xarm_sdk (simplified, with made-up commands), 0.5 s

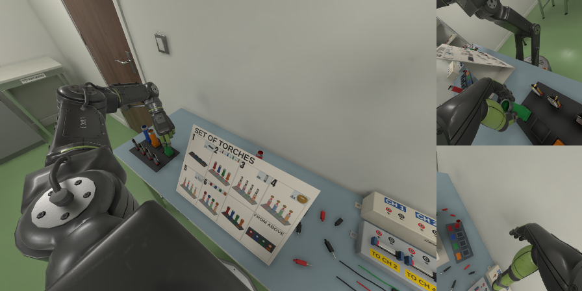R 489 -129 531, -1 -1 -100, 86 50 -1, 96, tips 15 -12 123, 21 106 124, 4 106 125, -13 107 122, -28 104 102. L 338 559 98, 0 1 -100, 35 94 0, 21, tips 16 -31 124, 24 -65 125, 6 -68 125, -10 -40 59, -21 -40 53. Base. Head 38 47. Camera 87 52 622, 54 42 -73, 62 -79 0
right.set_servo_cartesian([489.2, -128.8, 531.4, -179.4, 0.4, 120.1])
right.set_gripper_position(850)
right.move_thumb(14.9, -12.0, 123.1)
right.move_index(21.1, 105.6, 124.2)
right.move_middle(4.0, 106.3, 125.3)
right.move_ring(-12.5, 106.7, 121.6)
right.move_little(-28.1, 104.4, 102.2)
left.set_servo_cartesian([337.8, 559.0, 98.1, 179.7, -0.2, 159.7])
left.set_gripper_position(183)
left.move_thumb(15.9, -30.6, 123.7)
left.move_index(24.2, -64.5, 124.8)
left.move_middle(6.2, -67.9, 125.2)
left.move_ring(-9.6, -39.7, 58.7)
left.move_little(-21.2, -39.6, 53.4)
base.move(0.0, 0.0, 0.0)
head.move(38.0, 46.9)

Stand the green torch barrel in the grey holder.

right.set_servo_cartesian([488.7, -129.1, 531.6, -179.4, 0.3, 120.1])
left.set_servo_cartesian([337.5, 558.1, 119.3, 179.8, -0.2, 159.7])
left.set_gripper_position(52)
left.move_thumb(16.7, -49.7, 117.3)
left.move_index(22.4, -56.6, 122.6)
left.move_middle(5.7, -55.7, 120.6)
left.move_ring(-10.6, -41.5, 56.5)
left.move_little(-21.4, -41.5, 51.2)
